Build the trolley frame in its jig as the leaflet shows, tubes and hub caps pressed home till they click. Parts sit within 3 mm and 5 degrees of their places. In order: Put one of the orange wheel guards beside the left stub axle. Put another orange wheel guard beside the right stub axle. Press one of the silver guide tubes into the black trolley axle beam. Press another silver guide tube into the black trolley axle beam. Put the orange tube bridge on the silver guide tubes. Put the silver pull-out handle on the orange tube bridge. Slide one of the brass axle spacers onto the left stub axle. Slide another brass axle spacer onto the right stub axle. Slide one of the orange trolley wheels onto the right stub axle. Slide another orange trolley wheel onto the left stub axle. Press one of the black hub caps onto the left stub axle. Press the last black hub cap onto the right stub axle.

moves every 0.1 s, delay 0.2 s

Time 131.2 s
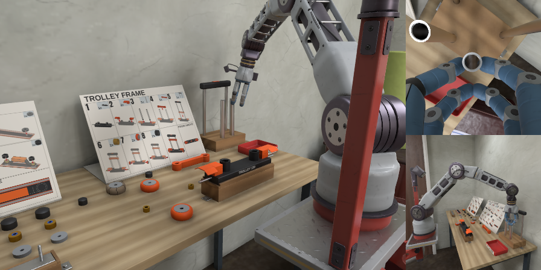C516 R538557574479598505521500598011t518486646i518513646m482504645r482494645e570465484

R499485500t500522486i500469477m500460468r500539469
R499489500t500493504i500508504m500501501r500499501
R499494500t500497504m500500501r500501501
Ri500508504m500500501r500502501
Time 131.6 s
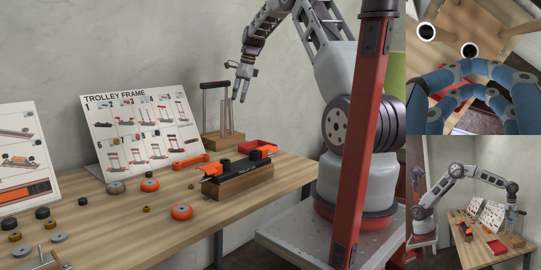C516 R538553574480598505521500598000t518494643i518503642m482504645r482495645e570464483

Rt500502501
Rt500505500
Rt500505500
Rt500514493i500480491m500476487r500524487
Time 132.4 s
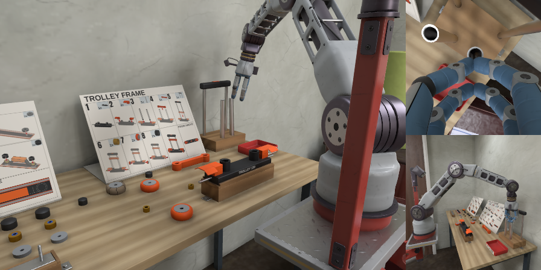C516 R538551574479598505521500598000t518496645i518506645m482505647r482495647e570464483

R500491501t500495502i500506503m500507501r500493501
R500495501t500498501i500505502m500506501r500494501
Rt500500501i500502501m500503501r500497501
Rt500493500i500507500m500507500r500493500
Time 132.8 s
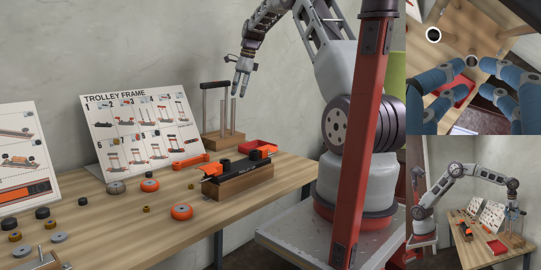C516 R538547575479598505521499598019t518482646i518517646m482516646r482484646e570463482

Rt500490500i500510500m500510500r500490500
hold
Rm500504500r500496500
hold
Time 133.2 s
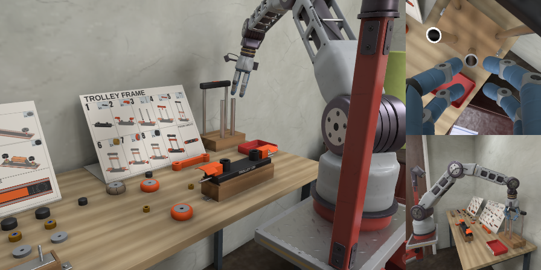C516 R538547575479598505521500598026t518479647i518521647m482521647r482479646e570463482

hold
hold
R500506499499501500500
R500512498t500502500i500498500m500498500r500501500
R500517498t500505500i500495500m500495500r500504500
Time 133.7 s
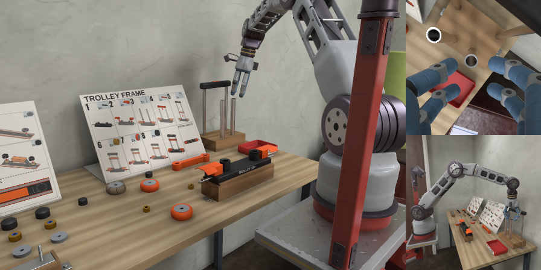C516 R538547575479598505521500598035t518475647i518525647m482525647r482475646e570463482

R500517499t500511496i500484495m500484495r500516495
R500518500500500499500t500501500i500499500m500499500r500501500
R500515500t500500501i500500501m500501501r500500501
R500509500500500500500t500497502i500505502
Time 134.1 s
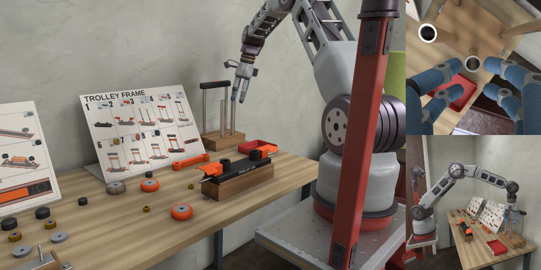C516 R538554574480598504522500598019t518482645i518517645m482516645r482483645e570464483

hold
hold
Rt500502500i500498500m500498500r500502500
Rt500505500i500495500m500495500r500505500
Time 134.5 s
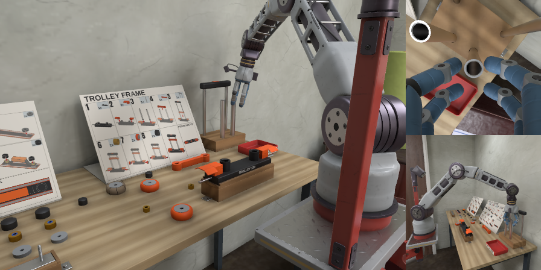C516 R538557574480598504522500598025t518479647i518521646m482521647r482479647e569465484

Rm500494500r500505500
Rt500505500i500495500m500495500r500505500
Rt500505500i500495500m500494500r500505500
Rt501500500i500500499m500494500r500505500
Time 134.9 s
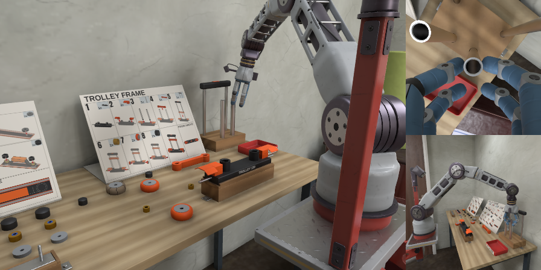C516 R538557574480598504522500598018t518483647i518517647m482516647r482483647e570465484

Rm500494500r500505500
Rm500494500r500505500
Rm500494500r500505500
Ri500501501r500505500
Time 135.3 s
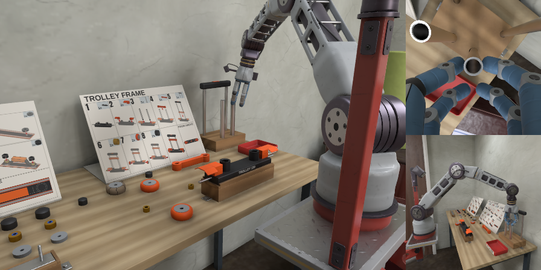C516 R538557574480598504522500598018t519483647i518518646m482510647r482489647e570465484

Rt499502499i500499500m500498499r500502499
Rt499519492i500475489m500475485r500525486
Rt500534480i500455470m500457464r500543465
Rt500542468i500446452m500449445r500551447
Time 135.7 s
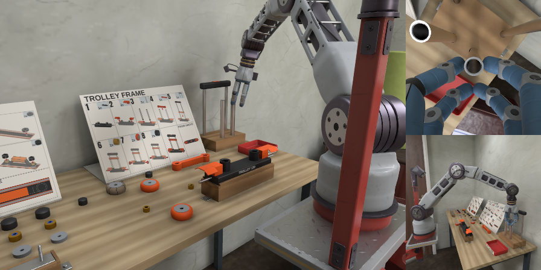C516 R538557574480598504522500598018t519484647i518518646m482506647r482492647e569465484

R500499500t500541469i500447453m500450447r500550448
R500494500t500539470r500549449
R500489500t500538471m500451448
R500486500r500549450
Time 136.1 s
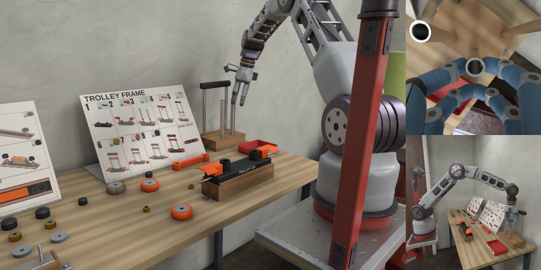C516 R538557574480598504522500598012t518488645i518516645m482504645r482495645e569465484

R500486500
R500490500
hold
hold
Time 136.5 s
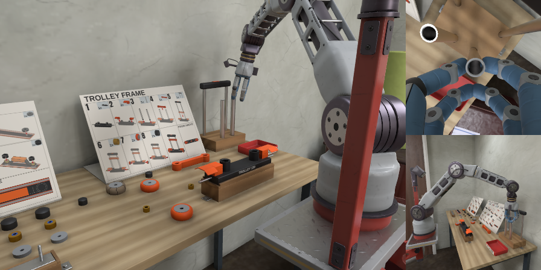C516 R538551574480598504522500598012t518488645i518516645m482503645r482495645e570464483

R500491500
R500482500
R500476500
R500477499
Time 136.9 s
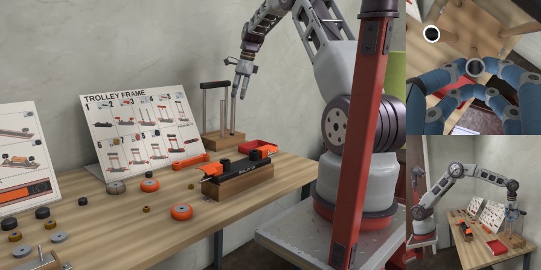C516 R538549574480598504522500598012t518488645i518516645m482503645r482495645e570464483

R502482491500502500500
R503488482500505500500
R505490468500508500500
R506490457500510500500
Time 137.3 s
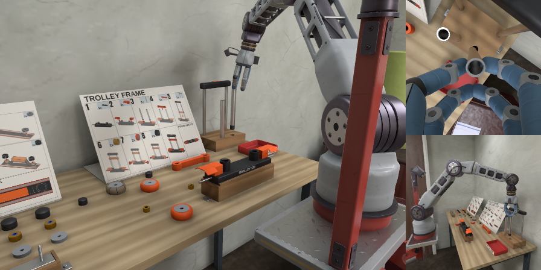C516 R538540572480598505524500597012t518489645i518516645m482503645r482495645e570461480

R507486448500511500500
R506486445499513500500
R504485443499514500500
R503485443500515500500t501538473i499446453
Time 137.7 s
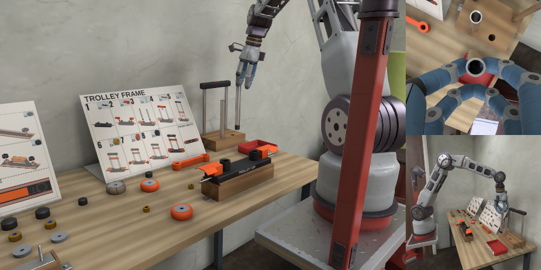C516 R541536553481598508538500593012t518489645i518516645m482503645r482495645e573448463

R502485443500516500500
R501487443499516500500
R500489443499516500500
R499490442500516500500
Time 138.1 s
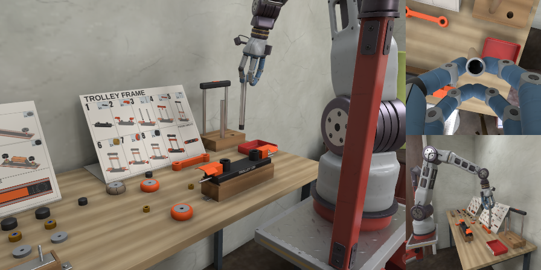C516 R543530529483598512558500581012t519489645i518516645m482503645r482495645e578437439

R500493441500515500500
R501496442499515500500
R501499444499514500500
R502501447499513500500
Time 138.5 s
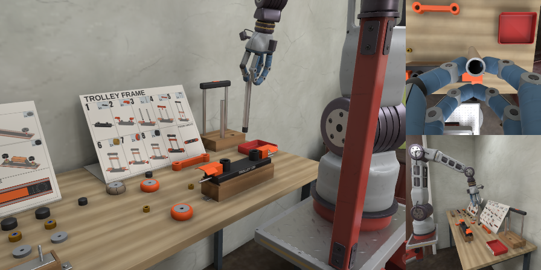C516 R543526504486598516575500566012t519489645i518516645m482503645r482495645e584433415

R503503457499510500500
R502505469499508500500
R501508483499505500500
R500510493
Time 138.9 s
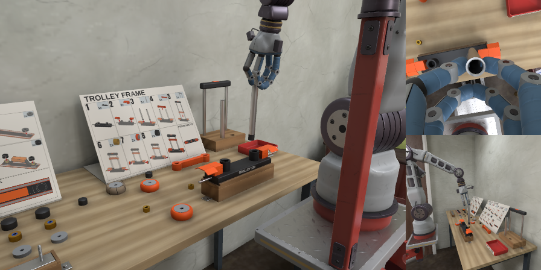C516 R545527484489598518585500552012t519489645i518516645m482503645r482495645e593434396

R500508499
hold
hold
hold
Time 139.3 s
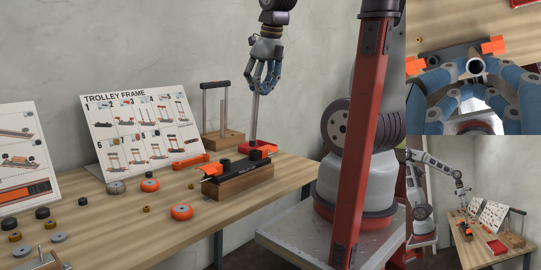C516 R545531481490598517587500549012t519489645i518516645m482503645r482495645e595434394

R499504499501501498500
R499508498502501497500
R499510498501501497500
R500510499
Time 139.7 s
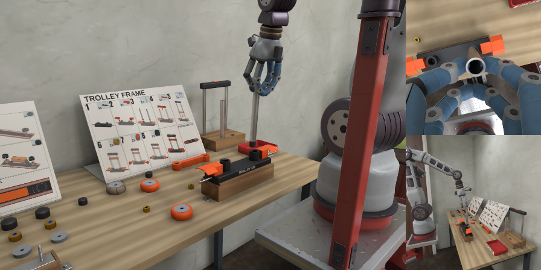C516 R545532481492598518587498549012t519489645i518516645m482503645r482495645e595434395

R499512500
R500514500t499538473i500446452
R500515500
R500515500
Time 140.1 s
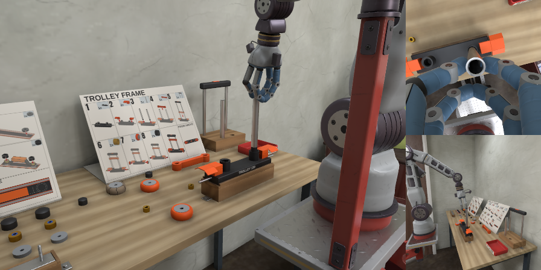C516 R545536481494598519588496548012t519489645i518516645m482503645r482495645e594434397

R500512500
R500511500
R501511499
R500514499
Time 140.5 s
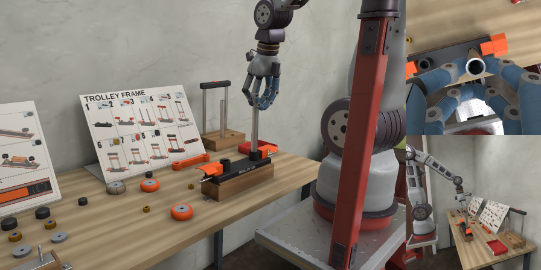C516 R545542481494598519588496548012t518489645i518516645m482503645r482495645e592433400

R501513499t500538471i500447455
hold
R500503499
R500497499
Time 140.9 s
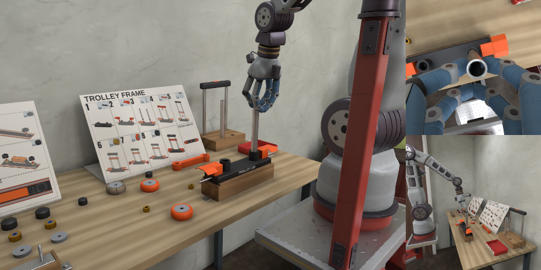C516 R545543481493598521588496548011t518490644i518517645m482503645r482495645e592433400

R500497500
hold
hold
hold
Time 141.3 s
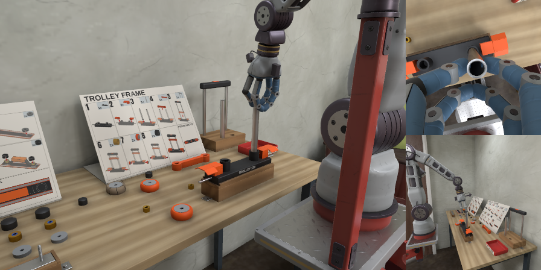C516 R545543481494598519588496548012t518490644i518517645m482503645r482495645e592433400

R500498500t500521489i500466483m500469479r500531480
Rt500501500i500499500m500499500r500501500
R500498500t500499500i500500501m500500501r500500501
Ri500500499m500500499r500500499
Rt500500499i500499499m500500499r500500499
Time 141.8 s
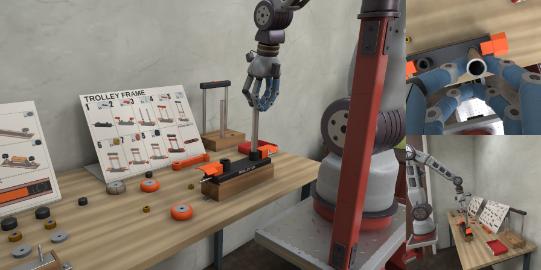C516 R545542481494598519588496548015t518488645i518519646m482505646r482494646e592433400

Rt500500499i500500499
Rt500496499i500503499m500504499r500496499
Rt500489501i500509500m500511500r500488500
Rt500486502i500511500m500517501r500484501
Rt500491502i500507501m500515501
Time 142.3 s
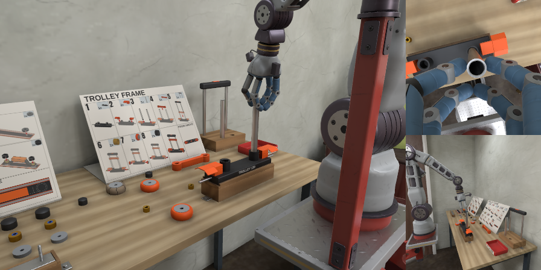C516 R545542481494598519588496548021t518485644i518521646m482508645r482491645e592433400

Rt500497501i500502501r500492501
R500495500i500498500
R500487500t500502500i500497500m500502500
R500482501i500497500r500499500
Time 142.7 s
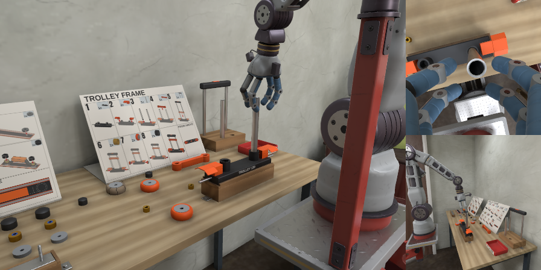C516 R545542481494598519588496548040t518474646i518529647m482523646r482476647e592433400

R498483504i500497500
R495485512501502501500
R492485523502503502500
R489485535503504504500
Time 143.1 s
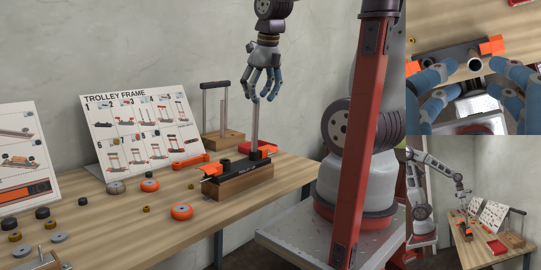C516 R544535482494598519588496548035t518475646i518526647m482525646r482475647e594434397

R486487545503504505500
R485492552503504504500
R486499556502504503500
R488506556501504502500
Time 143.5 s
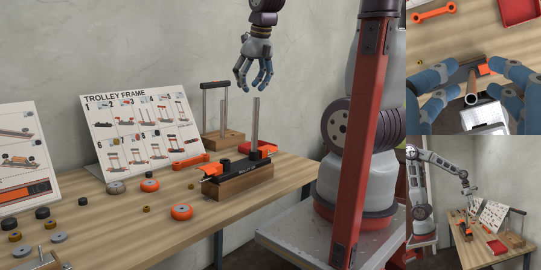C516 R539529498489597523590500543034t518475646i518525646m482525646r482475647e589433405

R490510556
R490513556500502500500
R490515556499501499500
R489516556499500499500
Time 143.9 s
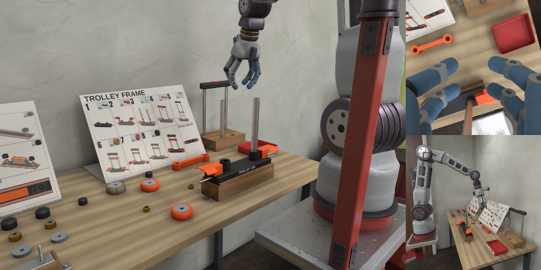C516 R533531521488596524592501539034t518475646i518525646m482525646r482475647e579434425

R489515555499500499500
R489515553498501499500
R490514549498500498500
R492512541
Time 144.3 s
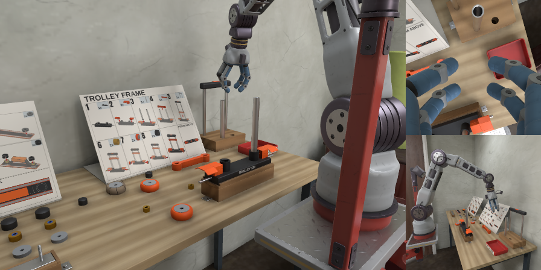C516 R528538545490597521593501538034t518475646i518525646m482525646r482475647e570441448

R494509529
R497510517500501500500
R498513507
R499512502
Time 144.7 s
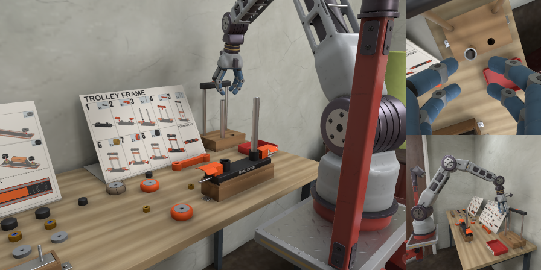C516 R525543560492598519592500538034t518475646i518525646m482525646r482475647e564451464

hold
hold
R500500499
hold
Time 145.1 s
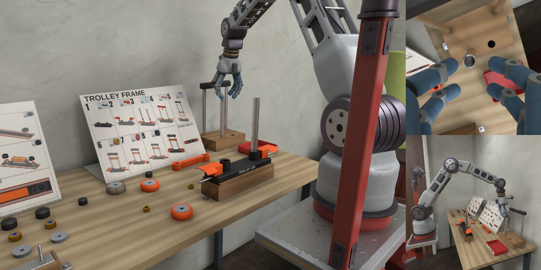C516 R525547561492598519593500537034t518475646i518525646m482525646r482475647e563453467

R499503499
R498509499
R497515498t500502500i500497500m500497500r500504500
R498518498t500504500i500495500m500496500
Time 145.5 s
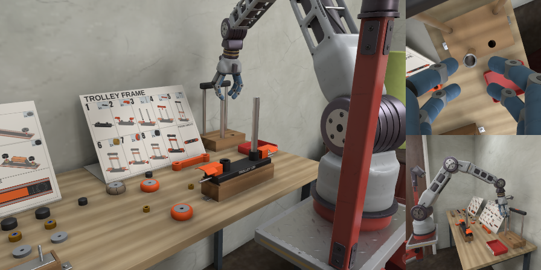C516 R525547561492598519593500537034t518475646i518525646m482525646r482475647e563453467

R499518499i500494499m500494499r500506499
R499518500t500516494i500476490m500476490r500524490
R500513500t500501500i500499500m500499500r500501500
R500506500t500507498i500489497m500490497r500511497
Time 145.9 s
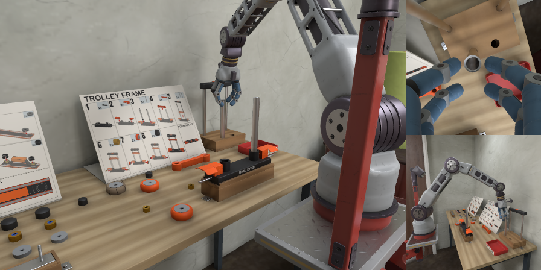C516 R524555560492598519593500537025t518479646i518520646m482520646r482480646e562454469

Rt500496503i500507504m500512505r500488505
Rt500496502i500507503m500508503
Ri500505502m500503503r500497503
Rm500497501r500503501
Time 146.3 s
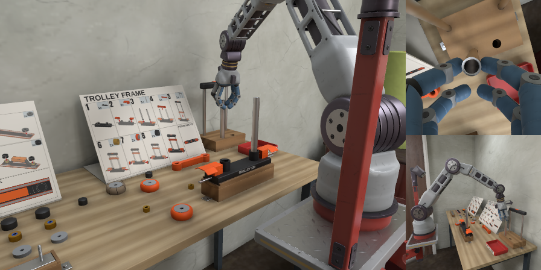C516 R524557560492598519593500537019t518482646i518516646m482514645r482486645e561455470

hold
Rm500495500r500506500
Rm500495500r500506500
Rm500495500r500506500
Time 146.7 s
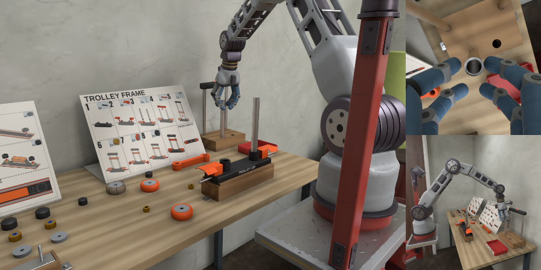C516 R524557560492598519593500537026t518479647i518520647m482514647r482486647e561455470

Rm500495500r500506500
Rm500495500r500506500
Rm500495500
Rt500519492i500475489m500477487r500523486
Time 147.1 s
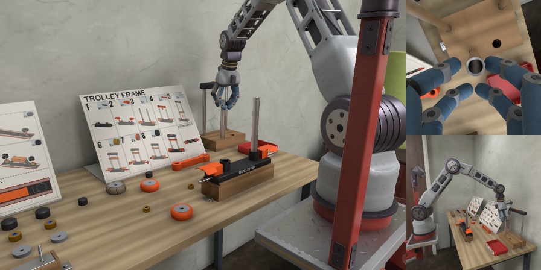C516 R524557560492598519593500537026t518479647i518520647m482509647r482493647e561455470

Rt500503499i500498499m500497499r500502499
Rt500500501i500502501m500498500
Rt500515494i500478490m500474485r500526485
Rt500532482i500456471m500455463r500545462
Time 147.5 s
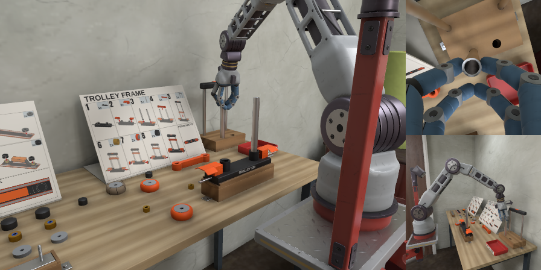C516 R524557560492598519593500537017t518483646i518516645m482507647r482494647e561455470

Rt500540471i500447454m500448444r500553443
Ri500449455
R500497500t500539471
R500491500t501538472m500449446
